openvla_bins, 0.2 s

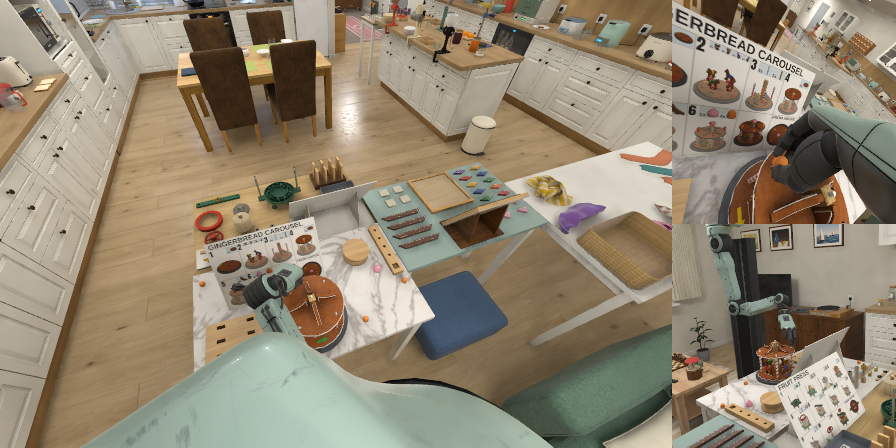R -168 226 905, -1 64 77, 32 -72 61, 12, tips 20 39 149, 31 70 150, 8 71 150, -14 52 67. Base. Head 54 50. Camera 1038, 0 -64 -77

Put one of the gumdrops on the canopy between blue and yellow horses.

129 132 131 128 128 128 0 128 128 128 128 128 128 128 128 128 128 128 128 128 128 128 128 128
